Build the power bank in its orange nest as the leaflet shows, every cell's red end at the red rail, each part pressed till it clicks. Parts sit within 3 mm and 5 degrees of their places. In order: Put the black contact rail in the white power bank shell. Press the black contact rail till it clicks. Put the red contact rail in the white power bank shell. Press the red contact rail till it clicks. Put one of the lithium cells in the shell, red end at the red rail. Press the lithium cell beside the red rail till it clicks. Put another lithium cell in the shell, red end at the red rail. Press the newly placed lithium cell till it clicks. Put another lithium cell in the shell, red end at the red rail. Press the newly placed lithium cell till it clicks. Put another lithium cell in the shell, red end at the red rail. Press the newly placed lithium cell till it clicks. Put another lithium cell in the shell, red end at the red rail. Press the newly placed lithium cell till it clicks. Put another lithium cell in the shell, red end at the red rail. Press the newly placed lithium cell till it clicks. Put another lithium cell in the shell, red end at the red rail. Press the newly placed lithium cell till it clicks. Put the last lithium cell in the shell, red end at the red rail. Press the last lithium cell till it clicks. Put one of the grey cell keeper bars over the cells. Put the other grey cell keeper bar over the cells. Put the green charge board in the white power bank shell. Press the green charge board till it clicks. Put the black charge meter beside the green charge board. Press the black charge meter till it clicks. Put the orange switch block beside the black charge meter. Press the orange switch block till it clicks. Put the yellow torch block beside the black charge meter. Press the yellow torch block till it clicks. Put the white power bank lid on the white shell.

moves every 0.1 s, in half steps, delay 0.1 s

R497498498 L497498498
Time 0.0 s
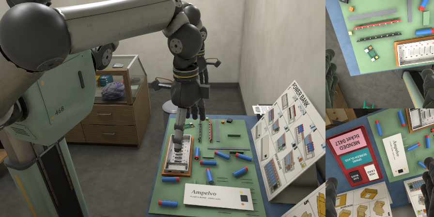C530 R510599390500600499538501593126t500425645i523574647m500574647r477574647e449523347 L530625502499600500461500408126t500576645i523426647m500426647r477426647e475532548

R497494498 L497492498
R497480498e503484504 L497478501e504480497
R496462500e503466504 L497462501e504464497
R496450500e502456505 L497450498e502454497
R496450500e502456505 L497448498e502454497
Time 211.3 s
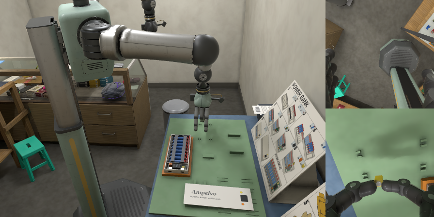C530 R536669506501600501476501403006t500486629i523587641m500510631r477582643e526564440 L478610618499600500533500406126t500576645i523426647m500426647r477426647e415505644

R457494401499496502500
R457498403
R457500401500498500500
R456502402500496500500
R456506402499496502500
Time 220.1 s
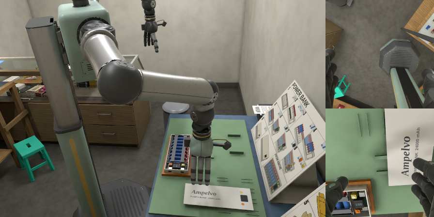C530 R525665419499600500485500401098t500441646i523557647m500556646r477557647e471559382 L478610618499600500533500406126t500576645i523426647m500426647r477426647e415505644

R534506455497500501500t500502499i500499500m500498500r500499500
R534508455t500511501i500495501m500494501r500495501
R530508462t500501500i500499500m500499500r500499500
R524506465t500501500i500499500
R516504475i500501499
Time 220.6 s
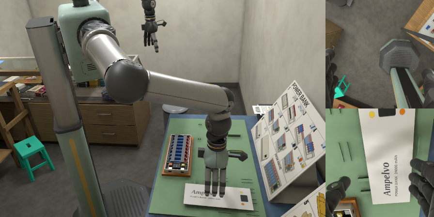C530 R533667409498600499485499401090t500445646i523554647m500553647r477554647e475560383 L479610618499600500533500406126t500576645i523426647m500426647r477426647e415505644

R510502485m500502500
R503500495500500500500i500501500m500501500
hold
hold
R497496501
hold
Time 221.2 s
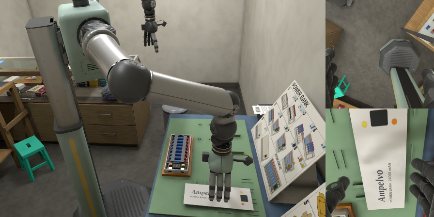C530 R536668405497600500485499401093t500444645i523555647m500555647r477555647e477560384 L479610618499600500533500406126t500576645i523426647m500426647r477426647e415505644

Rt500510500i500499500r500499500
hold
Rt500510500
Rt500507500
hold
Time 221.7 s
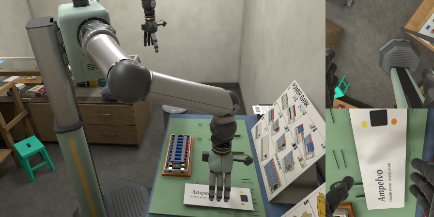C530 R536668405498600500485499401085t500452645i523555647m500555647r477554647e477560384 L479610618499600500533500406126t500576645i523426647m500426647r477426647e415505644

hold
hold
hold
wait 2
R497520501499500502500
R498540499
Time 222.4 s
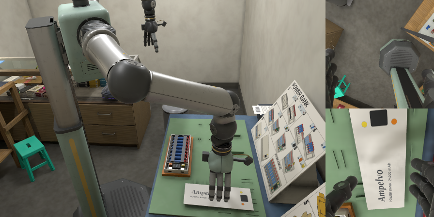C530 R536668405498600500485499401081t500456645i523554647m500555647r477554647e477560384 L479610618499600500533500406126t500576645i523426647m500426647r477426647e415505644

R498542499499500502500
R499528502
R497518501
R497508501
R497504501t500500499
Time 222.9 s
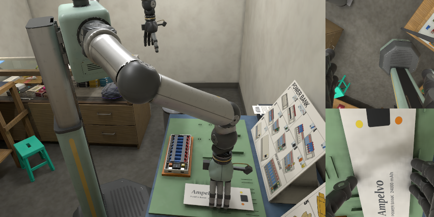C530 R536677405496600499485499401081t500456645i523554647m500555647r477554647e481562386 L479610618499600500533500406126t500576645i523426647m500426647r477426647e415505644

Rt500502498m500499500
Rt500503498
Rt500504498i500499500m500498500r500499499
Rt500506498i500498500m500497500
R497498501t500507499
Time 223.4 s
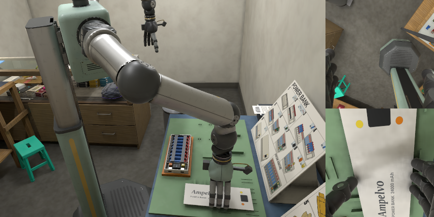C530 R536677405496600499485498401079t500457643i523555647m500555646r477555646e482562386 L478610618499600500533500406126t500576645i523426647m500426647r477426647e415505644

Rt500507500r500498500
R497498501t500496503i500500501m500500501r500500501
Rt500492504
Rm500501501
Rt500488502
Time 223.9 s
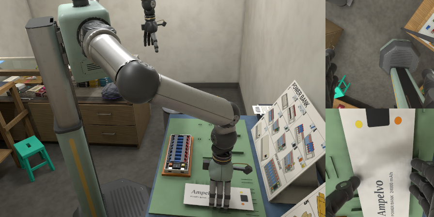C530 R536677405496600499485499401076t500460645i523554647m500554647r477554647e481562386 L478610618499600500533500406126t500576645i523426647m500426647r477426647e415505644

Rt500487501
Rt500485499i500493500m500493500r500492500
Rt500497499i500487501m500487501r500487501
Rt500521499i500501499m500499499r500487500
Rt500521500i500487500m500489500r500487500
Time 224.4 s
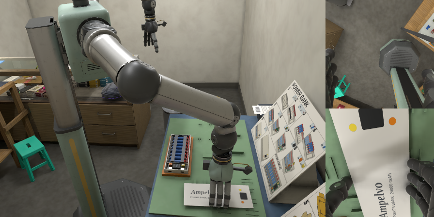C530 R536677405496600499485498401082t500449646i523548648m500549648r477548647e481562386 L479610618499600500533500406126t500576645i523426647m500426647r477426647e415505644

Ri500487500m500487500
Rt500514499i500488500r500482500
Rt500516499m500487500
Ri500490500m500488500r500485500
Ri500491500m500489500
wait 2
R496496503
R496492503
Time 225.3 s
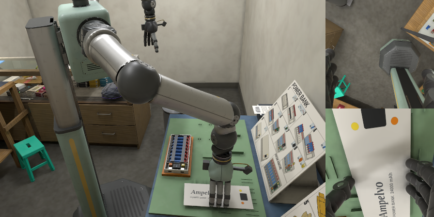C530 R536677405496600499485498401078t500452646i523547648m500548648r477549648e481562386 L479610618499600500533500406126t500576645i523426647m500426647r477426647e415505644

R497486501
R499476502500502500500
R495456509500508500500
R487442520500518500500
R472454546498542499500
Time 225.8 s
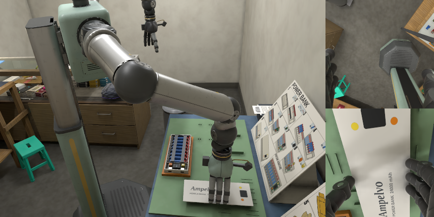C530 R536671406496600499482498402078t500452646i523547648m500548648r477549648e479561385 L479610618499600500533500406126t500576645i523426647m500426647r477426647e415505644

R460470572497566501500
R454482584497578501500
R455488585500578500500
R453494586500578500500
R454500584498578499500
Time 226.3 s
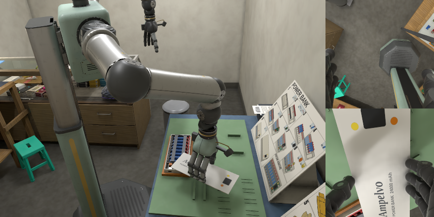C530 R526664423496600500432497427078t500452646i523547648m500548648r477549648e476560383 L478610618499600500533500406126t500576645i523426647m500426647r477426647e415505644

R454506584498578499500
R453512586498580499500
R455516578498574499500
R461516570501566498500e544510524
R469512552501550498500
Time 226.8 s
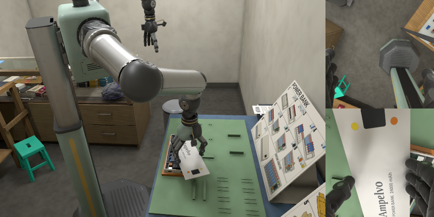C530 R514666445498600500401498489078t500452646i523547648m500548648r477549648e484562387 L478610618499600500533500406126t500576645i523426647m500426647r477426647e415505644

R483504531500532500500
R488502514
hold
hold
hold
